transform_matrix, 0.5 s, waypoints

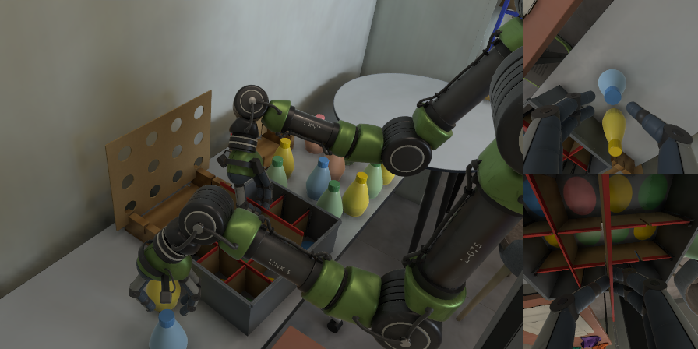R 496 24 179, -38 -2 -92, -16 -98 9, 0, tips 0 -8 144, 12 7 146, -12 6 146. L 522 329 164, 0 0 -100, 84 55 0, 44, tips 0 31 145, 12 -30 147, -12 -30 146. Base. Camera 170 751 898, 32 -72 -62, -88 -47 8
right matrix: 0.910 -0.161 -0.381 0.496 -0.183 -0.983 -0.022 0.024 -0.371 0.090 -0.924 0.179; gripper: 0.000; thumb: 0.000 -0.008 0.144; index: 0.012 0.007 0.146; middle: -0.012 0.006 0.146
left matrix: -0.549 0.836 -0.001 0.522 0.836 0.549 -0.003 0.329 -0.002 -0.003 -1.000 0.164; gripper: 0.044; thumb: 0.000 0.031 0.145; index: 0.012 -0.030 0.147; middle: -0.012 -0.030 0.146
base: 0.000 0.000 0.000

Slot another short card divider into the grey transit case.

right matrix: 0.914 -0.161 -0.372 0.496 -0.184 -0.983 -0.026 0.025 -0.361 0.092 -0.928 0.138; thumb: 0.000 0.010 0.134; index: 0.012 -0.009 0.138; middle: -0.012 -0.010 0.137
left matrix: -0.549 0.836 -0.001 0.521 0.836 0.549 -0.004 0.329 -0.002 -0.003 -1.000 0.164
